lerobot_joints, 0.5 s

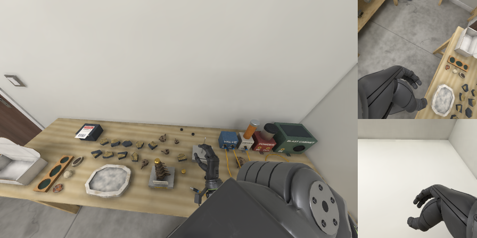R joints -54 24 -11 134 -119 -62 158, 290 -279 1136, 99 -9 -14, 6 -60 79, 30, tips 13 18 104, 20 61 105, 5 60 105, -9 33 56, -18 32 50. L joints 82 108 -73 134 95 -72 145, 369 362 1233, 53 -62 -57, 11 -62 78, 30, tips 12 -18 104, 20 -60 105, 5 -61 105, -8 -34 55, -18 -33 50. Torso joints 901. Base. Head -36 43. Camera 117 -48 1577, 59 -43 -68, -59 -80 0
{"right_j1.pos": -54.3, "right_j2.pos": 23.8, "right_j3.pos": -11.2, "right_j4.pos": 134.4, "right_j5.pos": -118.7, "right_j6.pos": -62.4, "right_j7.pos": 158.1, "right_grip.pos": 37, "right_thumb_x.pos": 12.7, "right_thumb_y.pos": 18.4, "right_thumb_z.pos": 104.2, "right_index_x.pos": 19.6, "right_index_y.pos": 60.8, "right_index_z.pos": 104.7, "right_middle_x.pos": 5.4, "right_middle_y.pos": 60.4, "right_middle_z.pos": 105.1, "right_ring_x.pos": -8.5, "right_ring_y.pos": 33.4, "right_ring_z.pos": 55.6, "right_little_x.pos": -18.0, "right_little_y.pos": 32.5, "right_little_z.pos": 49.8, "left_j1.pos": 81.8, "left_j2.pos": 108.1, "left_j3.pos": -73.3, "left_j4.pos": 134.4, "left_j5.pos": 94.9, "left_j6.pos": -72.3, "left_j7.pos": 144.6, "left_grip.pos": 37, "left_thumb_x.pos": 12.4, "left_thumb_y.pos": -18.3, "left_thumb_z.pos": 104.0, "left_index_x.pos": 20.1, "left_index_y.pos": -60.4, "left_index_z.pos": 105.1, "left_middle_x.pos": 5.0, "left_middle_y.pos": -60.7, "left_middle_z.pos": 105.5, "left_ring_x.pos": -8.2, "left_ring_y.pos": -34.2, "left_ring_z.pos": 55.1, "left_little_x.pos": -18.2, "left_little_y.pos": -33.0, "left_little_z.pos": 49.7, "t1.pos": 900.9, "forward.pos": 0.0, "left.pos": 0.0, "turn_left.pos": 0.0, "pan.pos": -36.4, "tilt.pos": 43.0}

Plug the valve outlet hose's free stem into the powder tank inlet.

{"right_j1.pos": -56.7, "right_j2.pos": 16.6, "right_j3.pos": -7.9, "right_j4.pos": 134.6, "right_j5.pos": -86.2, "right_j6.pos": -46.4, "right_j7.pos": 137.3, "right_grip.pos": 37, "right_thumb_x.pos": 12.7, "right_thumb_y.pos": 17.9, "right_thumb_z.pos": 104.1, "right_index_x.pos": 20.5, "right_index_y.pos": 61.5, "right_index_z.pos": 104.8, "right_middle_x.pos": 5.4, "right_middle_y.pos": 60.7, "right_middle_z.pos": 105.1, "right_ring_x.pos": -8.6, "right_ring_y.pos": 33.3, "right_ring_z.pos": 55.6, "right_little_x.pos": -17.3, "right_little_y.pos": 32.7, "right_little_z.pos": 49.8, "left_j1.pos": 81.9, "left_j2.pos": 108.1, "left_j3.pos": -73.2, "left_j4.pos": 134.3, "left_j5.pos": 95.0, "left_j6.pos": -72.4, "left_j7.pos": 144.6, "left_grip.pos": 37, "left_thumb_x.pos": 12.2, "left_thumb_y.pos": -17.8, "left_thumb_z.pos": 104.1, "left_index_x.pos": 20.1, "left_index_y.pos": -60.4, "left_index_z.pos": 105.1, "left_middle_x.pos": 5.1, "left_middle_y.pos": -60.6, "left_middle_z.pos": 105.5, "left_ring_x.pos": -8.2, "left_ring_y.pos": -34.2, "left_ring_z.pos": 55.3, "left_little_x.pos": -17.9, "left_little_y.pos": -33.0, "left_little_z.pos": 49.1, "t1.pos": 900.2, "forward.pos": 0.0, "left.pos": 0.0, "turn_left.pos": 0.0, "pan.pos": -36.3, "tilt.pos": 43.0}
